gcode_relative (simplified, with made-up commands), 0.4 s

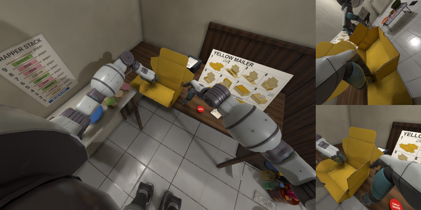R 608 30 908, -2 44 -90, 99 11 3, 63, tips 21 9 153, 31 135 151, 8 50 80. L 704 280 835, 36 -11 -93, 3 99 -10, 0, tips 20 -49 151, 28 -65 154, 6 -68 153. Base. Camera 115 24 1520, 51 18 -84, 34 -94 0

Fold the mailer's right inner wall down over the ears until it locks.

T1 G91 G1 X-33.7 Y27.9 Z-6.7 A-3.3 B-9.4 C-3.9 S65.7
T2 G91 G1 X-5.8 Y-3.2 Z-11.1 A-2.1 B-2.3 C4.0 S0.0
